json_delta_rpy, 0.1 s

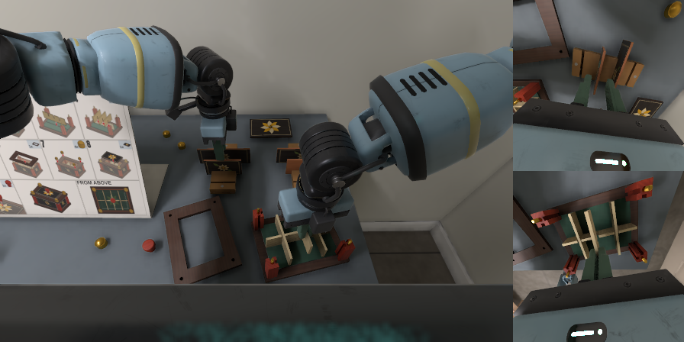R 318 -95 93, -1 0 -100, 22 -97 0, 4. L 532 89 99, 0 0 -100, 100 0 0, 27. Base. Head 0 50. Camera 93 0 541, 64 0 -76, 0 -100 0

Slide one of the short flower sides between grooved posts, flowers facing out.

{"right": {"position": {"x": 0.4, "y": -0.6, "z": -6.3}, "rotation": {"roll": 0.0, "pitch": 0.0, "yaw": 0.3}, "grip": 0.00}, "left": {"position": {"x": 0.1, "y": 0.1, "z": -8.7}}}
